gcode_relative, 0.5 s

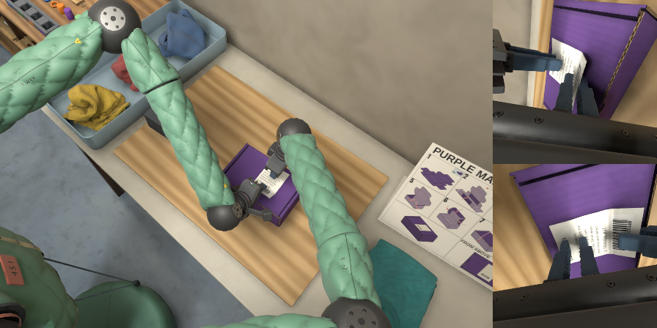R 790 -156 106, -13 11 -99, -98 -17 11, 14. L 717 -165 110, 76 12 -64, -63 -10 -77, 8. Base. Camera 376 -477 1108, 32 35 -88, 72 -69 -1

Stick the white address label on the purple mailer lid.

T1 G91 G1 X0.0 Y0.0 Z0.0 A0.0 B0.0 C0.0 S14.9
T2 G91 G1 X-6.8 Y-1.0 Z8.4 A0.0 B0.0 C0.0 S9.0
